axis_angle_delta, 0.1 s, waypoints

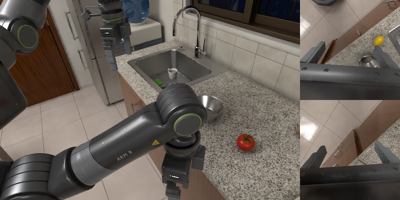R 596 67 1143, 0 0 -100, 0 100 0, 110. L 334 383 1272, 0 0 -100, 0 100 0, 110. Camera 640 -163 1556, -30 73 -61, 95 30 -10

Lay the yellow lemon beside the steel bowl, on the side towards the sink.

stay
